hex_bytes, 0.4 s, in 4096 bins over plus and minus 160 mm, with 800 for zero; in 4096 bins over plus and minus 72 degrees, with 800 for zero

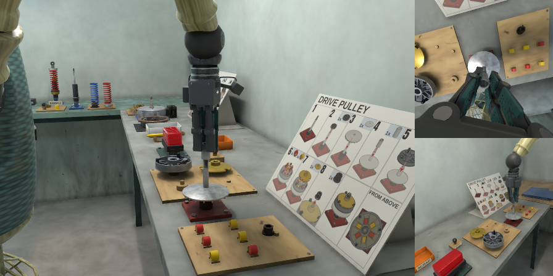R -4 214 840, 1 100 -1, -26 -1 -97, 17. Camera 1186, 0 23 97, 100 0 0

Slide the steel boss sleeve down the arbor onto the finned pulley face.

8017FB9D6800800800EB1
